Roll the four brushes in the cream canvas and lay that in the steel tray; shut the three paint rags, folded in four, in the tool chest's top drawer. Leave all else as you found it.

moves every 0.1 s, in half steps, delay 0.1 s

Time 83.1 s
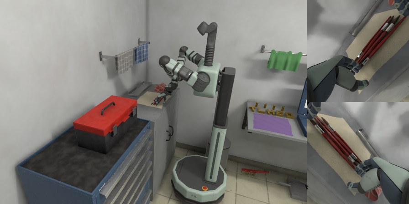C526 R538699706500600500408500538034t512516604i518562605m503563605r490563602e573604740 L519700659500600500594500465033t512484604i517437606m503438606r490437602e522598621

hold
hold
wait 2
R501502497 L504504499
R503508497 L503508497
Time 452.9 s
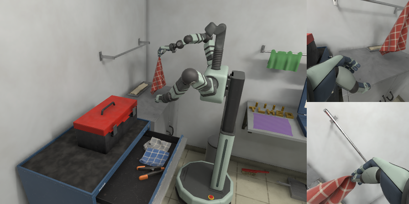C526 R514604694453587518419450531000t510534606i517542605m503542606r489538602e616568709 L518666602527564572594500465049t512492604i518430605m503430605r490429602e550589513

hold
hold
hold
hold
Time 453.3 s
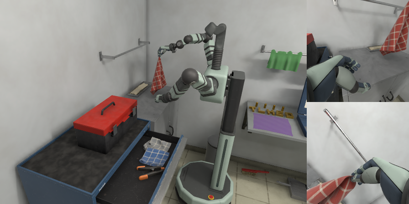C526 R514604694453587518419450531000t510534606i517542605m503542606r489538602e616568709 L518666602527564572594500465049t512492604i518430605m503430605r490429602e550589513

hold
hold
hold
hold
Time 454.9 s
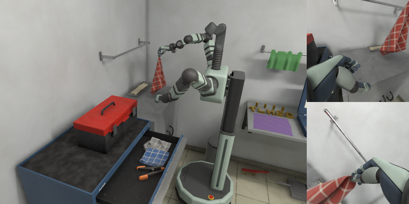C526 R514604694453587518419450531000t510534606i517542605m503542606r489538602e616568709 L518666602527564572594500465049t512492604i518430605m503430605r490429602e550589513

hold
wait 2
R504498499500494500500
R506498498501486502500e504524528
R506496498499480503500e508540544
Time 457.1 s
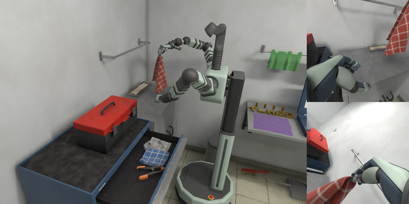C526 R515601689449582473428442462000t510533606i517541605m503542606r489538602e623592729 L518666602527564572594500465049t512492604i518430605m503430605r490429602e550589513

R504498494497472503500
R504498494497472503500
R503498492499472503500
R503500492499472503500
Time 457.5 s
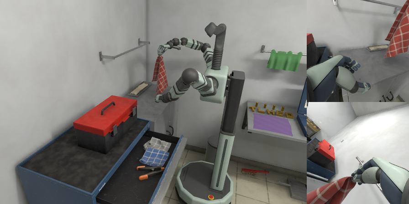C526 R516600688454580461438440449000t509533606i517541605m503542606r489538602e620594730 L518666602527564572594500465049t512492604i518430605m503430605r490429602e550589513

R502500493496472501500
R502498495496472501500
R504498494499472503500
R503498492499472503500
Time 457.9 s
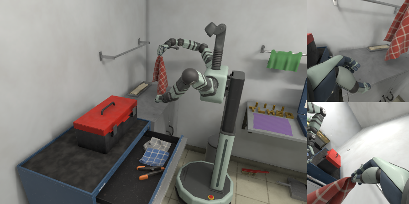C526 R516600686463579451451438438000t509533606i517541605m503542606r489538602e615595729 L518666602527564572594500465049t512492604i518430605m503430605r490429602e550589513

R503498492496472501500
R503498492496472501500
R502500493497474503500
R502500493499478503500
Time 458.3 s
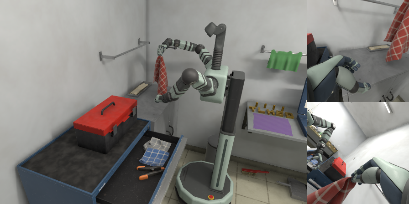C526 R516600685473577443466436431000t509533606i517540605m503542606r489538602e607597728 L518666602527564572594500465049t512492604i518430605m503430605r490429602e550589513

R502498495498484501500
R503498497498492501500
hold
R504498500
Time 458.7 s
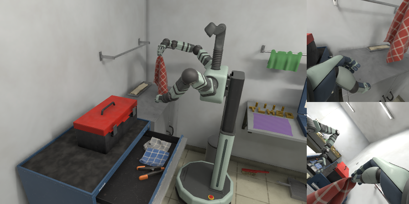C526 R516600684478576439473435429000t509533606i517540605m503542606r489538602e602599727 L518666602527564572594500465049t512492604i518430605m503430605r490429602e550589513

R504498500
hold
hold
hold
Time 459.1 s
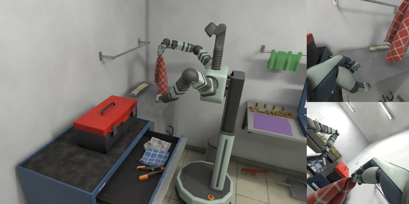C526 R517600684478576439473435429000t509533606i517540605m503542606r489538602e602599727 L518666602527564572594500465049t512492604i518430605m503430605r490429602e550589513

hold
hold
hold
L497498510506500498500t500499500i500501500m500501500r500501500
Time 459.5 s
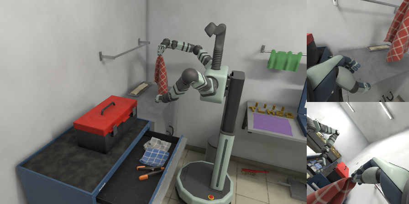C526 R516600684478576439473435429000t509533606i517540605m503542606r489538602e602599727 L518666602527564572594500465049t512492604i518430605m503430605r490429602e550589513

L491498521511500496500t500496500i500505500m500504500r500504500
L483498534517500494500t500495500m500505500r500505500
L478496543522500491500t500499500i500501500m500501500
L478496547526500490500t500494500i500503500m500502500
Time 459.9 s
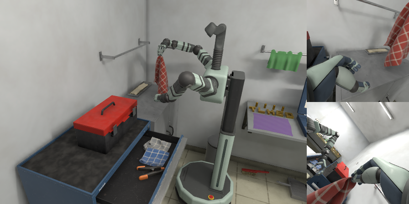C526 R516600684477576439473435429000t509533606i517540605m503542606r489538602e602599727 L515666610530554579594499465042t513488605i518434605m503433605r490434602e543596514

L478496549527500492500t500499500i500501500r500501500
L478496549527498492500t500497500i500502500
L478496549524498491500t500501500m500501500
L478498549524500491500t500500499
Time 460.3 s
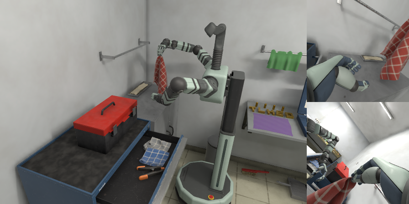C526 R516600684477576439473435429000t509533606i517540605m503542606r489538602e602598727 L509664621533535588594500465038t513486605i518435605m503435605r490434602e533605520

L478498549526500490500t500501500
L478498549526500490500t500499500
L478498549524498491500t500500501
L483496550523498493500
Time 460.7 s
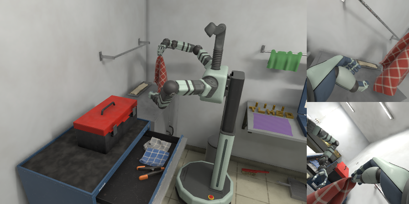C526 R516600684477576439473435429000t509533606i517540605m503542606r489538602e602598727 L504664632535516592594500465038t513486604i518435605m503435605r490434602e525614530

L486496548523498493500
L489496545519498493500
L491496544517496494500
L493494543515496494500t500500499
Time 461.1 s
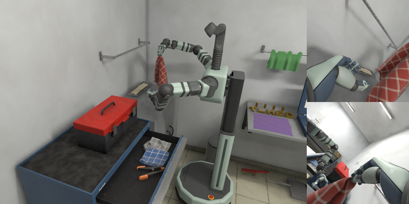C526 R516600684477576439473435429000t509533606i517540605m503542606r489538602e602598727 L501662641534502594594500466038t513486605i518435605m503435605r490434602e520620538

L493494543515496494500
L491494544516496496500
L493496543516496496500
L495494543515496494500
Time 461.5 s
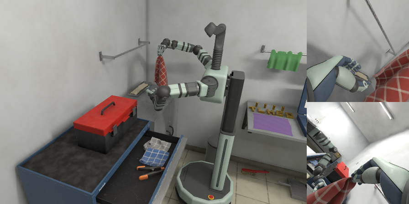C526 R517600684477576439473435429000t509533606i517540605m503542606r489538602e603598727 L499661651532490594595501468038t513486604i518435605m503435605r490434602e518627547

L496494540513498495500
L499494537509498496500
L504494533506498498500
L509492529
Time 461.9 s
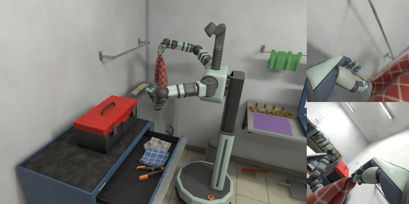C526 R517600684477576439473435429000t509533606i517540605m503542606r489538602e603598728 L498660661529480593595500470038t513486604i518435605m503435605r490434602e517634557

L510492526502500499500
L510494520
L507496512
L504498505
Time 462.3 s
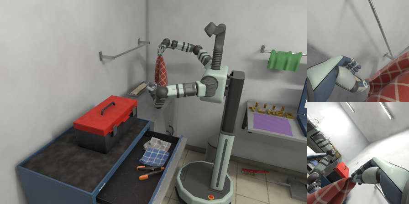C526 R517600684477576439473435429000t509533606i517540605m503542606r489538602e603598728 L500659666529479593595500470038t513486604i518435605m503435605r490434602e516634561

hold
hold
hold
L503496501
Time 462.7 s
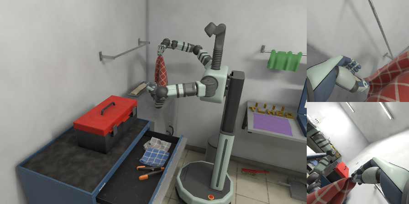C526 R517600684477576439473435429000t509533606i517540605m503542606r489538602e603598728 L500659666529479593595500470038t513486604i518435605m503435605r490434602e516634561

L505496507
L508494514
L509494518
L510492520
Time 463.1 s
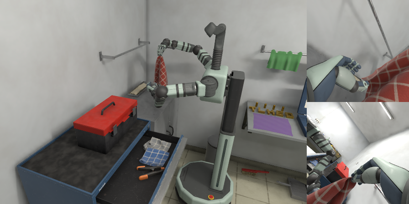C526 R517600684477576439473435429000t509533606i517540605m503542606r489538602e603598728 L501658669529479593595500470038t513486604i518435605m503435605r490434602e516634563

L510494520
L509494518
L509494518
L508494514
